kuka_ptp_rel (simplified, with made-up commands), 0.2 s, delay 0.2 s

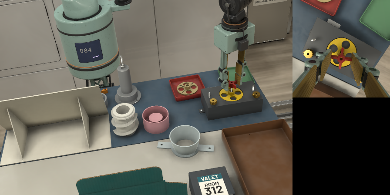R joints -41 48 91 0 41 -158, 677 562 129, 1 0 -100, -34 94 0, 50. Torso joints 157. Camera 1817 169 1037, -78 4 -63, 13 99 -10

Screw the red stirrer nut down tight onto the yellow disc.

PTP_REL {A1 0.00, A2 0.13, A3 0.09, A4 0.00, A5 -0.23, A6 0.01}
GRIP(41.6)
